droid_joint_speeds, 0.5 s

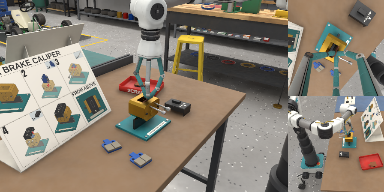R joints 92 36 -100 99 -91 81 67, 491 -81 129, 0 0 -100, -100 7 0, 0, tips 0 -8 199, 4 3 199, -4 3 199. Torso joints 391. Base. Camera 74 613 527, 48 -76 -44, -84 -54 2

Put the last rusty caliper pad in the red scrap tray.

[0.16, 0.10, 0.11, 0.04, 0.09, 0.14, -0.10, 0.91, 0.000, 0.000, 0.000, 0.000, 0.000, 0.000, 0.000, 0.000, 0.000, 0.000, 0.000, 0.000, 0.000]
